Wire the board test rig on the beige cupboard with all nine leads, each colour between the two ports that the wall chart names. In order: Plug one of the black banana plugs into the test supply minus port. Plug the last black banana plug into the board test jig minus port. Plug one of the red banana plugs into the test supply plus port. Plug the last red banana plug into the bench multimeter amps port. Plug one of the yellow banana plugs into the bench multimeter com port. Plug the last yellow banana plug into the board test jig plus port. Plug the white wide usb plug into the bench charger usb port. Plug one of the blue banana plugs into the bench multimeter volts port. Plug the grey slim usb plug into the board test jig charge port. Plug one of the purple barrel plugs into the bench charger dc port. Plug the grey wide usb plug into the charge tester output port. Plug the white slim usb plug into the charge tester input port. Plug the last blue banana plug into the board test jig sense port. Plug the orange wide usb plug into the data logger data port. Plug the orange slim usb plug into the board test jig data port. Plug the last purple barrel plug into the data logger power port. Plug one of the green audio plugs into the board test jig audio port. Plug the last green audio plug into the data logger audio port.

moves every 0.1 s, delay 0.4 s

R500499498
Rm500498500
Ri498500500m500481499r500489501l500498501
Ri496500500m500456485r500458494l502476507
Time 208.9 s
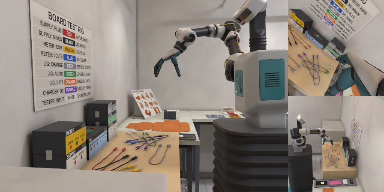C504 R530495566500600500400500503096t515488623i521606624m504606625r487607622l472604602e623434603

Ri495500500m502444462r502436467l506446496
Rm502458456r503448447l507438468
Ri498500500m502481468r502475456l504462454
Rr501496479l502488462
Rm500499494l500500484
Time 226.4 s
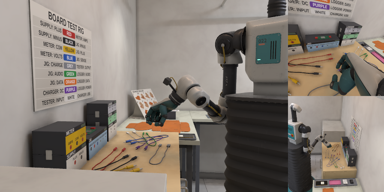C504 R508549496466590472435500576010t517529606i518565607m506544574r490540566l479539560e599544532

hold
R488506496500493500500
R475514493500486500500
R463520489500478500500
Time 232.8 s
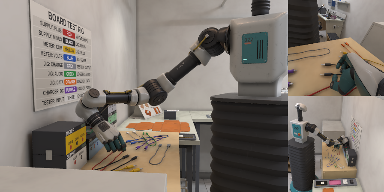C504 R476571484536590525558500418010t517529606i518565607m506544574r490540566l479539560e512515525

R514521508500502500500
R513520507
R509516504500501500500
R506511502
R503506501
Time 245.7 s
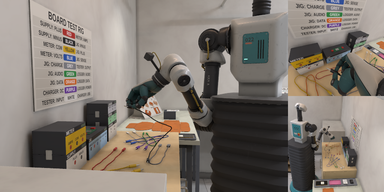C504 R487530469460586469438500579000t519534606i519554608m506545562r490543556l478542551e566544501

R462541494500527500500
R463535495500530500500
R468530495500531500500
R474524496500529500500
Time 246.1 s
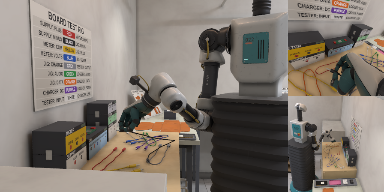C504 R479550463463590478448500586000t519534606i520554608m506545562r490543556l478542551e563543500

R480519497500526500500
R485513499500520501500
R490508500500514501500
R496503500500507500500
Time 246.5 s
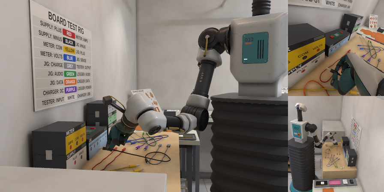C504 R465565462457590493483500599000t519534607i519554608m506545562r490543556l478542551e549539491

R500500500t500506497i501493495
Rt500504498i501495497
hold
Rm500500501l500500501
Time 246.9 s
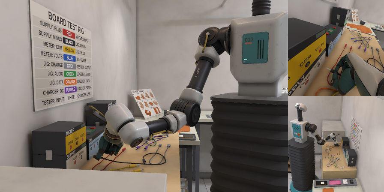C504 R458571462456590505511500599000t519534607i519554608m506545562r490543556l478542551e539532482

hold
hold
hold
hold
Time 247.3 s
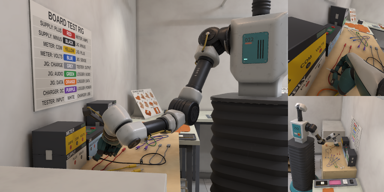C504 R458572462457590506514500599000t519534607i519554608m506545562r490543556l478542551e538531481

R502498501
hold
hold
R501497501
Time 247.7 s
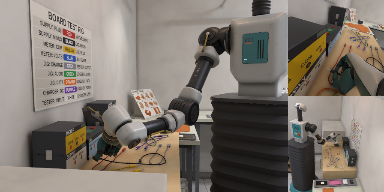C504 R458572462457590506513500599000t519534607i519554608m506545563r490543556l478542551e538531481

hold
hold
hold
R495498501499501496500
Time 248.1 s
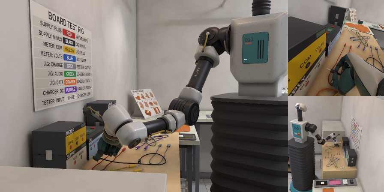C504 R458572462457590506513500599000t519534607i519554608m506545563r490543556l478542551e538531481

R488497501498502491500
R483496502498502489500
R484496502499501489500
R488497502
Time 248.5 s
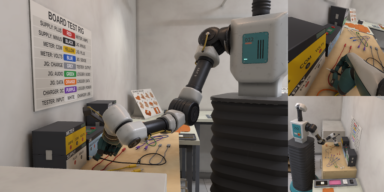C504 R458571462457590506513500599000t519534607i519554608m506545563r490543556l478542551e538531482

R492497501
R497497501
R499497501499500500500
hold
